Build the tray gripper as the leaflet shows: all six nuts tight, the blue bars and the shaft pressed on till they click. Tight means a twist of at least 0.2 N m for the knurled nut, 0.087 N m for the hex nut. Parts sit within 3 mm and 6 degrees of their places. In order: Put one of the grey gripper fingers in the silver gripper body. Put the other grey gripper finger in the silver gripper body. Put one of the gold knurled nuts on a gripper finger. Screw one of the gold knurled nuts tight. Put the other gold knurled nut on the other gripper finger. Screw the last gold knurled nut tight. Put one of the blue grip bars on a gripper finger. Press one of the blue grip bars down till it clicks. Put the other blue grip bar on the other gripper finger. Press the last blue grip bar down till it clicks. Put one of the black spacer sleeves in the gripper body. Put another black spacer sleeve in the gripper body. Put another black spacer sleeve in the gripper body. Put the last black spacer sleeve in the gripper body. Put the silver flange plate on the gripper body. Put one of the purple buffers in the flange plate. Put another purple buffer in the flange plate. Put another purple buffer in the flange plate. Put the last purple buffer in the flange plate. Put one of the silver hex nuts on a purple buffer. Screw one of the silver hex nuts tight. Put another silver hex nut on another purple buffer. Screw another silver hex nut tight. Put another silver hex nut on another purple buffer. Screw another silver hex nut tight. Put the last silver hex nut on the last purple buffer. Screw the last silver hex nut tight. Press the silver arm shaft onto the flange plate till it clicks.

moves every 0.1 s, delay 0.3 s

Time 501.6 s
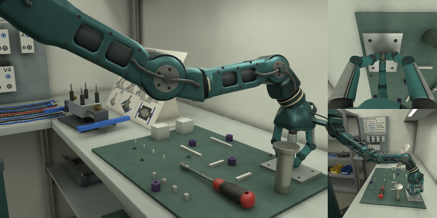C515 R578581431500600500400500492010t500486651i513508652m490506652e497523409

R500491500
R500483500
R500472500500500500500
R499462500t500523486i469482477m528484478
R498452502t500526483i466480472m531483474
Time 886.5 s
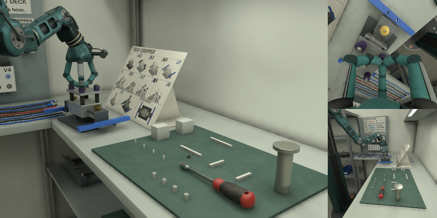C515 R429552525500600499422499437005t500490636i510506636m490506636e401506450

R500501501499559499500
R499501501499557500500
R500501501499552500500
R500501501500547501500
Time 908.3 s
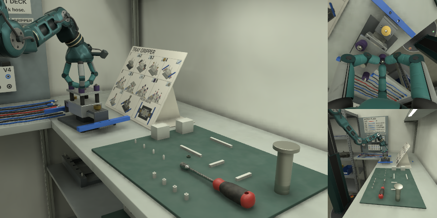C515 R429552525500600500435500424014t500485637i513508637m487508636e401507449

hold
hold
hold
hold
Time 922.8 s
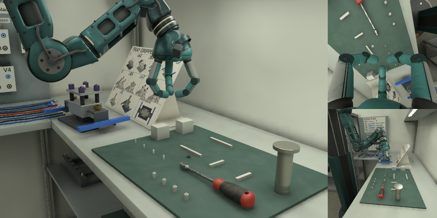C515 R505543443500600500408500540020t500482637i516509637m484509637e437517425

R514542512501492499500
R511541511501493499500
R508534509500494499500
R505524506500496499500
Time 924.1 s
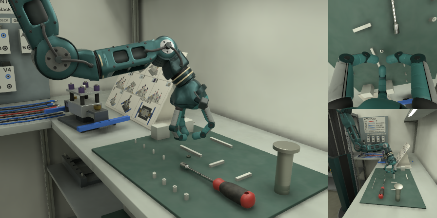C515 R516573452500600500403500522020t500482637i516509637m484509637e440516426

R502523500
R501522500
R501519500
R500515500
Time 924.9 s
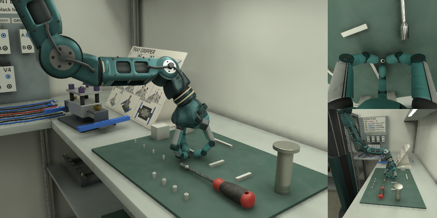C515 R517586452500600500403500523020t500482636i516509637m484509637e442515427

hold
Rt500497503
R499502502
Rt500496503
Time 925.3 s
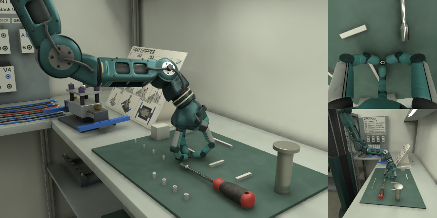C515 R517587452501600500403501523019t500483635i516509637m484509637e442515427

R500502502t500496503
hold
hold
Rt500504501i495497499m505497499
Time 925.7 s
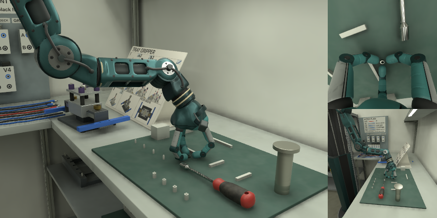C515 R517586452501600500403501523020t500482636i516509637m484509637e441515427

Ri495497500
Rm505497500
Rt500504500i496497500m504498500
R499502502t500504500i495497499m504498500
Ri495497500m504497500
Rt500499500i499499499m501500499
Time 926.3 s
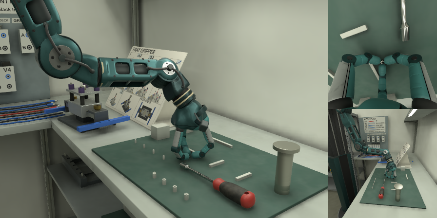C515 R517587452501600500403501523010t500487636i511507637m489506636e442515427

Rt500501499i497498497m503498497
Rt500502498i496497496m504498496
hold
hold
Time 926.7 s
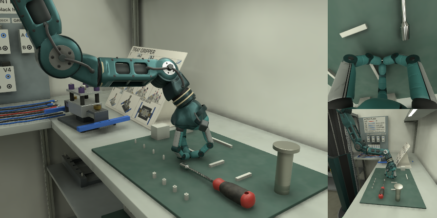C515 R517586452501600500403501523006t500488636i509505637m491505637e442515427

hold
R500498500
R500494500
R500487500i497498498m503498498
R499480500t500501499i498499498m502498498
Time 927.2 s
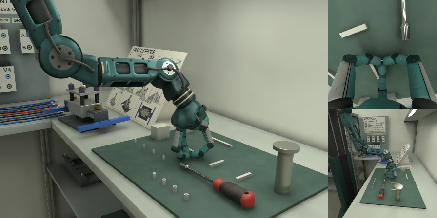C515 R517587452501600500403501523005t500488635i509505636m491505636e442515427

R499469500
R499459501499499500500
R496453506499497501500
R490454513500494501500t500502499i497498498m503498498
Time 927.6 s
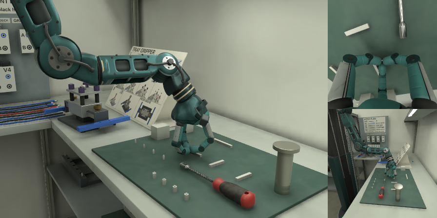C515 R517582452500600500403500523005t500488636i509505636m491505636e441515427

R479467525500489501500m503498498
R468482536500484501500i497498498m503498498
R463491541500481500500i497498498m503498498
R463493542500481500500i497498498m503498498
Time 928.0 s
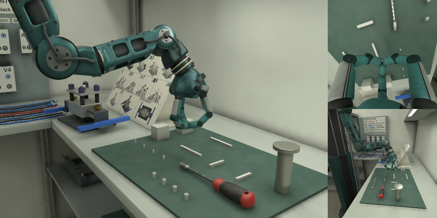C515 R515564454500600500402500519005t500488635i509505636m491505636e440516427

R463493542500481501500i497497498m503497498
R462492541500481501500
R462490538500481501500
R461488537501481501500
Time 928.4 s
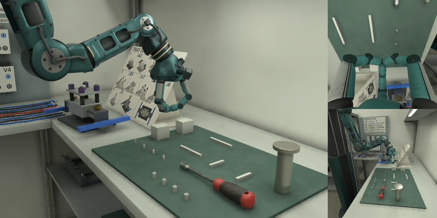C515 R501558470501600500400501494005t500488635i509505636m491505636e434517429

R459486535501481501500
R458484534500481501500
R458483533500481501500
R458483532501481501500
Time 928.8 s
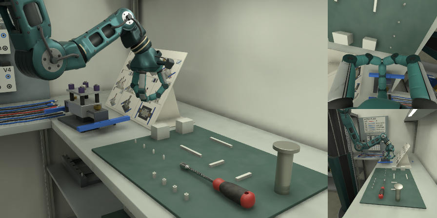C515 R486554487500600499406500467005t500488636i509505636m491505636e430517432

R459486531501482501500i497498498m503497498
R459488531500483501500i497497497m503497497
R460491531500484500500i498498498m502497498
R461494530500485500500m502498498
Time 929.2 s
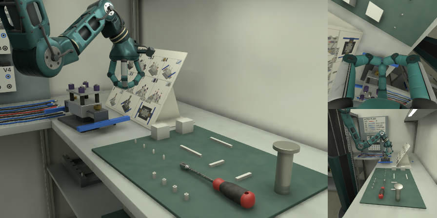C515 R468547501500600499418500442005t500488636i509505636m491505636e427516436

R462497529500486501500i498498499m502498498
R463499529501486501500i498498499m502498498
R463501528501487501500i498498499m502498498
R463501528500487501500
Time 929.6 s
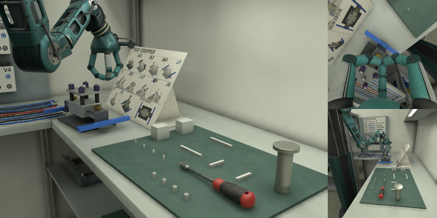C515 R451543513501600499434500425005t500488636i509505636m491505636e424514443

R464501528500487501500
R464501528501487500500
R464502527501488500500i498498498m502497498
R465501526501488500500i499498498m501498498
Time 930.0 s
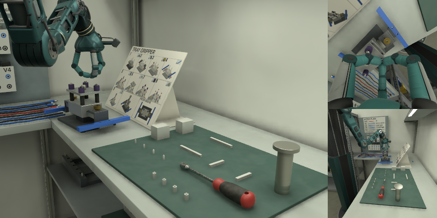C515 R436543525500600499450499414005t500488636i509505637m491505636e421512451

R471501521500490501500i498498498m502497498
R479501516500493501500i498497498m502497498
R489500508i497497498m503497498
R497499503501498500500i499498499m501498499
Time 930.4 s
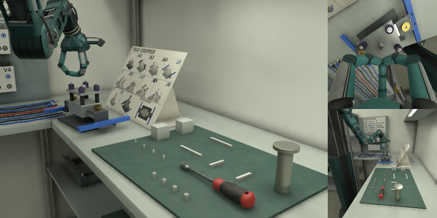C515 R421544537501600499466500406005t500488636i509505636m491505636e416508458

Ri499498499m501498499
Ri499498499m501498499
Ri499498499m501498499
Ri499498499m501498499
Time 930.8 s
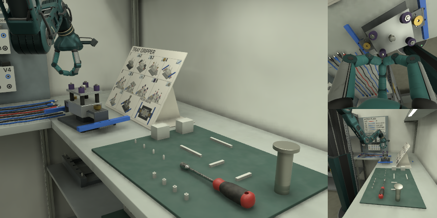C515 R415544542500600499473499404005t500488636i509505636m491505636e414506462

R500504499i499498499m501498499
R500511498i499498499m501498499
R499514498i499498499m501498499
R499513499i499498499m501498499
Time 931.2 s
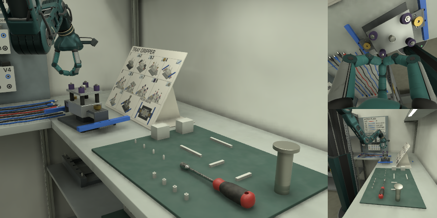C515 R416544542500600500473500404005t500488636i509505636m491505636e414506462

R500510500i499498499m501498499
R500509500i499498499m501498499
R500506500i499498499m501498499
Rt500501500i497498498m503498498
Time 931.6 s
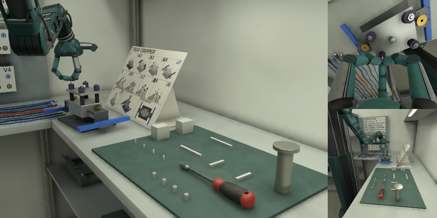C515 R415549541500600500473500404005t500488636i509505636m491505636e414507460

hold
Rt500501499i496498497m504498497
Rt500502499
R501502500500512500500t500503498i494497496m506497496
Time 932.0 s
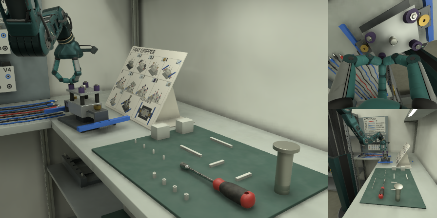C515 R415551541500600500473500404005t500489636i509505636m491505636e414507460

R500502500500533500500
R500502500500549500500i494496495m507496495
R500502500500555500500
R500502500499556500500
R501501500499557500500t500504498
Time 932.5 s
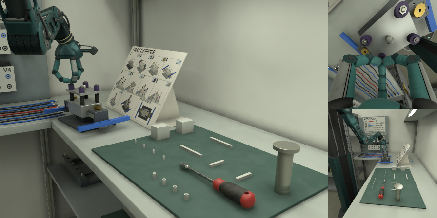C515 R415551541500600500446500416005t500489635i509505636m491505636e413506461

R501501500499557500500
R501501500499557499500
R501501500499554499500
R501501500499551500500
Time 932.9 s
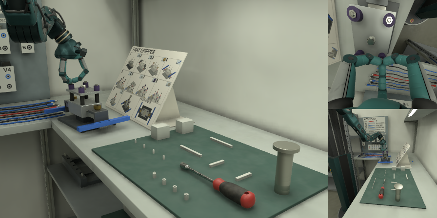C515 R415551541499600500402499479005t500489635i509505636m491505636e409499470

R501501500499544500500
R501501500499526500500
hold
hold
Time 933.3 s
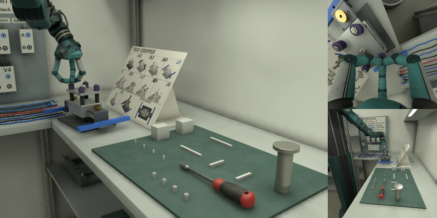C515 R415551541500600501415499552005t500489635i509505636m491505636e408484484

Ri494497496m506497496
R501500500500496500500t500502499i497499498m503498498
R501500500500479500500t500499500i501500500m499500500
R501501500500460501500
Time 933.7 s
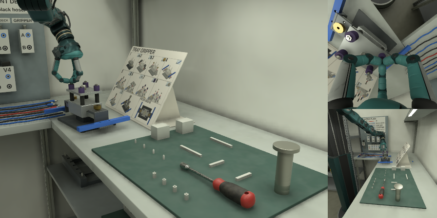C515 R415551541500600500423500564005t500489636i509505636m491505636e409477489

R501501499501447501500t500498500i502501500m498501500
R500500499501442500500t500497500i502501500m497502500
R500500499501441499500
R500499500501441499500t500499500
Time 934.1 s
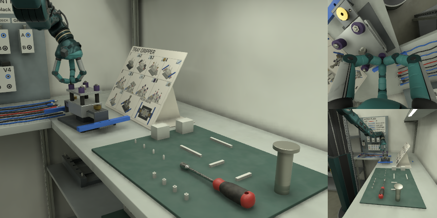C515 R415551541499600500405499532007t500488635i510506636m490506636e408485483

R501500500501441500500i501501500
R501500500501441500500t500499500
R501500500501441500500t500499501
R501499500501443500500
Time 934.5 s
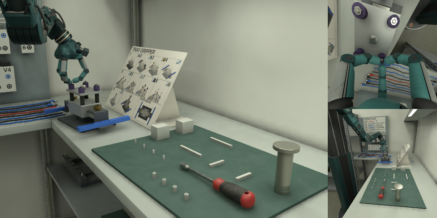C515 R415551541500600499413499451012t500486636i512507636m488507636e409500469

R501499500501461500500
R501499501501483500500
R500500500
R499500500500500501500m499500501
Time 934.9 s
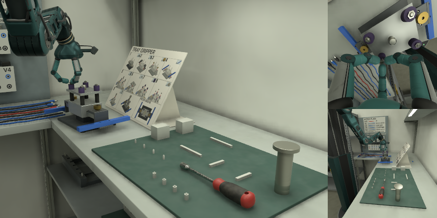C515 R415551541500600500476500403013t500485636i512507636m487507636e414507460

hold
hold
hold
hold
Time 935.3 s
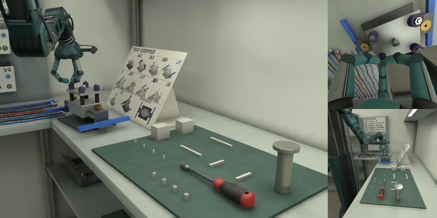C515 R415551541500600500483500401013t500485637i512507636m487507636e415507459

R501500499
hold
hold
hold
Rt500505500i497498501m504498500
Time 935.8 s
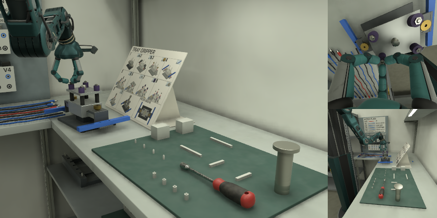C515 R415551541500600500483500401013t500485637i512507636m487508637e415507459

Ri496498501m505497500
Rt500505500i496498500
Rt500500499i495497500m505497500
R500501499t500499499i495497499m500500499
R500501499500504500500t500501499i499499499m502499498
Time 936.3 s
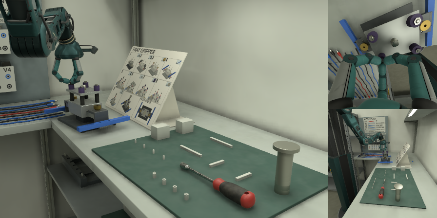C515 R415551541500600500483500401007t500488637i510506637m490506637e415507459

R500502500499523500500t500503498i497498496m504497496
R500502500499544500500t500504498m505497496
R500501500500556500500i498499498m505497497
R500501500500558499500i497498498
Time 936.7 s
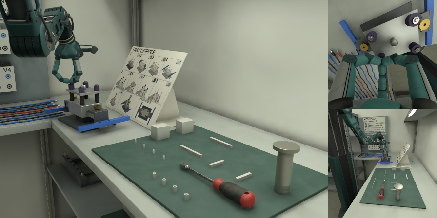C515 R415551541500600500478500403005t500488636i508504637m490506637e415507459

R500501500499559499500t500504498
R501501501499559500500
R501501501500559500500
R501501501500558499500
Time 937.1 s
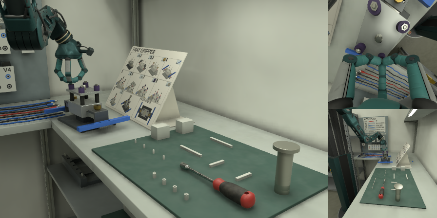C515 R415551541499600500416500446005t500489636i508505636m490506637e411503465

R501501501499557500500
R502501501499554501500
R502501500499536500500
R502501499500515500500
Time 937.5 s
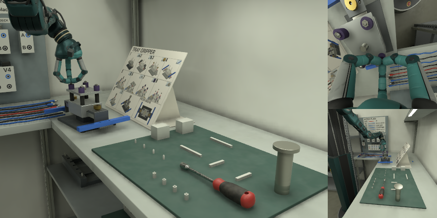C515 R415551541500600501404500527005t500489636i508505636m490506637e408491478

R502501499500503501500
hold
hold
Ri496498498
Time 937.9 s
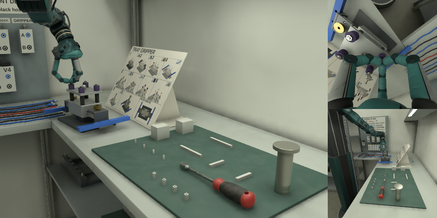C515 R415551541501600500423500564005t500489636i509505637m490506637e409478488

R501501499500496501500t500501499i499499499m502499499
R501501500500478501500t500499500i501500500m499500500
R501502500500457501500t500498500i501501500m499501500
R501501499501445501500t500497500i502501500m498501500
